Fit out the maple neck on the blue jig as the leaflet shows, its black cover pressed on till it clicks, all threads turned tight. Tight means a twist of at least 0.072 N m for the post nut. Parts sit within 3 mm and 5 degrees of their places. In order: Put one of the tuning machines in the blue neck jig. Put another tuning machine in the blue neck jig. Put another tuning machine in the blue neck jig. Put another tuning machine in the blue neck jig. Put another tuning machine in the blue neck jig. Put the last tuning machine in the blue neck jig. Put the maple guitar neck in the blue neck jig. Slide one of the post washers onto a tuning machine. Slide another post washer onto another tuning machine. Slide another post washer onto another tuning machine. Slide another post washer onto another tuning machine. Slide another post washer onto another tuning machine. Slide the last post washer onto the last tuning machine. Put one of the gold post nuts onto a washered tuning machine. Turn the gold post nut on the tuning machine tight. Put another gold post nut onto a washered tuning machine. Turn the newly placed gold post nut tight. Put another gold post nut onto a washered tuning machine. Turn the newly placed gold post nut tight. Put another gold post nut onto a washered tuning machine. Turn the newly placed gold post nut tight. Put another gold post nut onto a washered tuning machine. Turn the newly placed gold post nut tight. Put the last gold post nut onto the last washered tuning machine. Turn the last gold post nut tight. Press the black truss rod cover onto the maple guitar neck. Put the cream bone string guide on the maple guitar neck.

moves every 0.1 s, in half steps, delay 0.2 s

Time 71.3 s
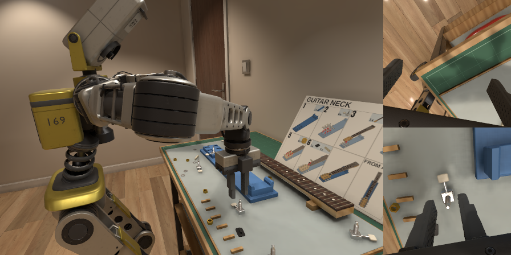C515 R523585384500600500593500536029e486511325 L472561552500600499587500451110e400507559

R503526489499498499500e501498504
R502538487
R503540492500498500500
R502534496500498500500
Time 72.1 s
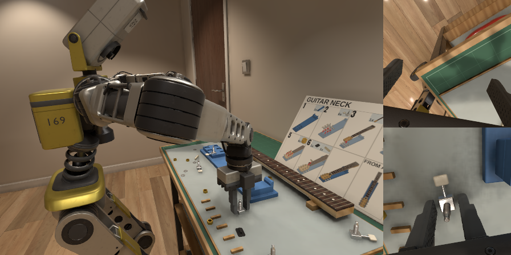C515 R523595382500600500593500538029e488512326 L472561552500600499587500451110e400507559

R499500499500500500471
hold
R500500500
hold
R500490500
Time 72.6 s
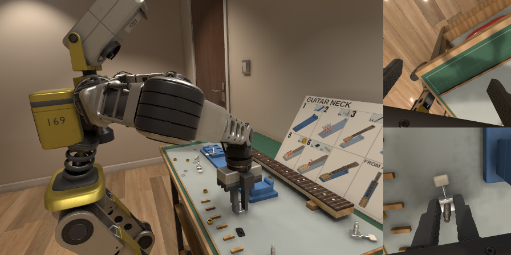C515 R523595381500600500593500538019e488512326 L472561552500600499587500451110e400507559

R500474500
R501452501
R500432506
R499432525500504500500
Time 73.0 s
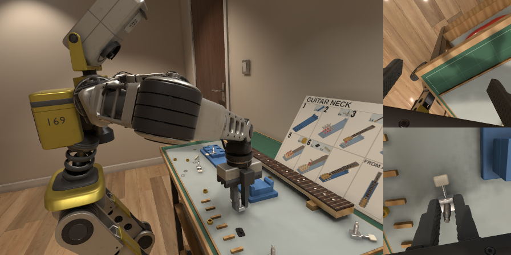C515 R523591381500600500593500538019e487512325 L472561552500600499587500451110e400507559

R500444558500514500500
R502464584499526501500
R503484596500536500500
R501498600501546499500
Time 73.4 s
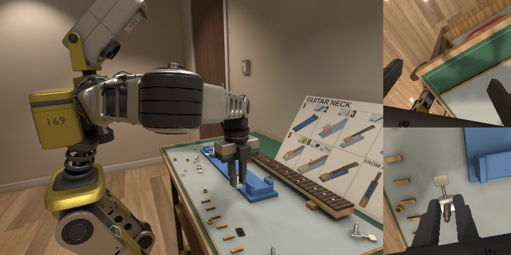C515 R523577390500600500595500531019e489509326 L472561552500600500587500451110e400507559

R500502602501554499500
R501500603501558499500e551486589
R500500602501562499500e544484596
R500500602501564499500
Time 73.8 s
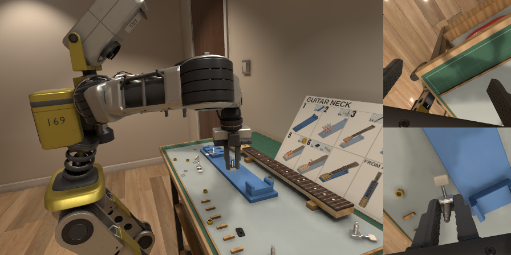C515 R524577413500600499600500494019e503505343 L472561552500600500587500451110e400507559

R501500600500566500500
R501500600501566499500
R501500600501566499500
R501500600501562499500
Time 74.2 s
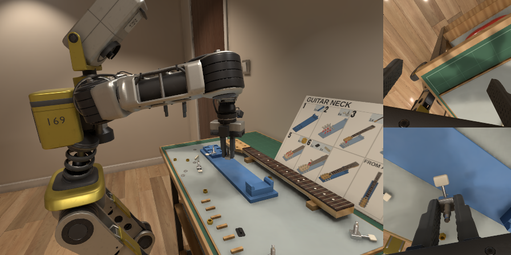C515 R525577435500600499585500447019e511503365 L472561552500600500587500451110e400507559

R500500602501558499500
R501500600501554499500e493504600
R500500599501548499500e484502597
R500504591501538499500
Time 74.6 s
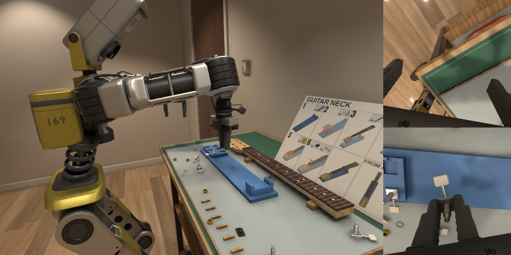C515 R525577458500600499552499414019e514504387 L472561552500600500587500451110e400507559

R500514576500524500500
R501522554500514500500
R501528524
R501524504
